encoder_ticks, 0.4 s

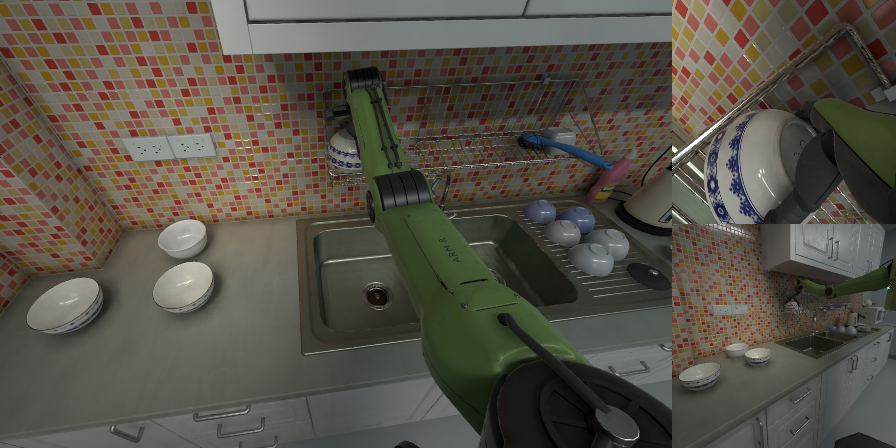R joints 74 22 40 -76 -11, 736 -433 327, -3 -22 -98, 98 -21 2, 96, tips 16 -20 118, 21 122 113, 4 122 114, -13 116 116. Torso joints 771. Base. Head -29 43. Camera 124 -40 702, 64 -35 -68, -48 -88 0
2889,2295,2507,1185,1928,96,16,-20,118,21,122,113,4,122,114,-13,116,116,771,0,0,2048,1722,2537

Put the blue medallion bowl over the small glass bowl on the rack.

2843,2298,2576,1148,1952,96,15,7,125,20,103,121,5,113,117,-12,111,118,772,0,0,2048,1723,2537
